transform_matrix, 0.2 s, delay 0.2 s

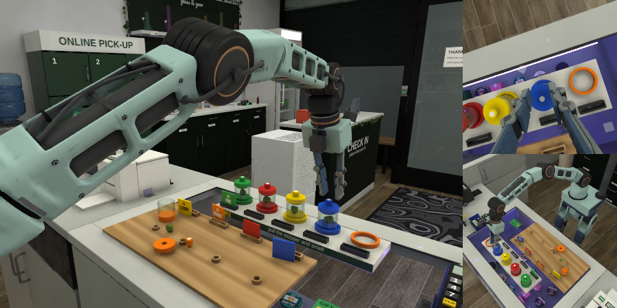R 771 -35 135, 28 -1 -96, -4 -100 0, 30. Base. Camera 53 -353 420, 72 65 -25, 67 -74 -1
matrix: 0.958 -0.044 0.283 0.771 -0.042 -0.999 -0.013 -0.035 0.284 0.000 -0.959 0.135; gripper: 0.030
base: 0.000 0.000 0.000

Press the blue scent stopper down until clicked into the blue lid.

matrix: 0.958 -0.044 0.284 0.771 -0.042 -0.999 -0.013 -0.036 0.284 0.001 -0.959 0.136; gripper: 0.000
